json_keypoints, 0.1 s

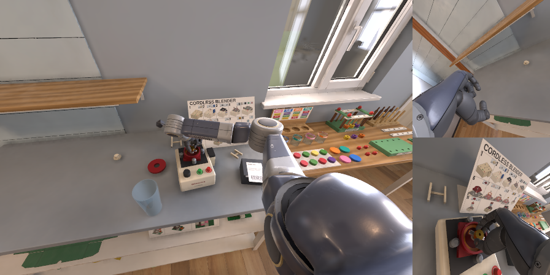R 594 -274 149, 1 0 -100, 51 -86 0, 17, tips 14 30 124, 24 62 126, 6 62 125, -10 43 56, -22 42 50. L 482 319 333, 33 3 -94, -94 -8 -34, 15, tips 17 -25 106, 17 -68 108, 6 -44 74, -10 -40 66, -21 -39 59. Base. Head -33 39. Camera 107 -46 655, 65 -42 -64, -54 -84 0
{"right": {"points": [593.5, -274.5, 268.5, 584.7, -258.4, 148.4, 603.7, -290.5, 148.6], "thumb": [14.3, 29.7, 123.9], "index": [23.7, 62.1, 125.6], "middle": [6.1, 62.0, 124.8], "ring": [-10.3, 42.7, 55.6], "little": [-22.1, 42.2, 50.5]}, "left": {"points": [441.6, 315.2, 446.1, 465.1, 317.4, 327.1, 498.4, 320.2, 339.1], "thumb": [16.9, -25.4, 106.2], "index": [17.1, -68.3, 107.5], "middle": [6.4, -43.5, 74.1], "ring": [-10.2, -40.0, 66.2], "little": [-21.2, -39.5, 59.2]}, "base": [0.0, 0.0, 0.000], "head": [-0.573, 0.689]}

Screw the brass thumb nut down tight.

{"right": {"points": [593.3, -274.2, 268.7, 588.1, -264.6, 148.7, 599.4, -283.7, 148.8], "thumb": [15.4, 36.7, 122.9], "index": [22.9, 57.1, 124.6], "middle": [6.2, 59.1, 123.8], "ring": [-10.6, 43.2, 55.4], "little": [-21.4, 41.3, 50.9]}, "left": {"points": [441.0, 314.8, 446.3, 464.6, 317.1, 327.3, 497.9, 319.9, 339.3], "middle": [6.4, -43.5, 74.2], "ring": [-10.3, -40.4, 66.1], "little": [-21.4, -39.5, 58.5]}, "base": [0.1, 0.1, 0.000]}
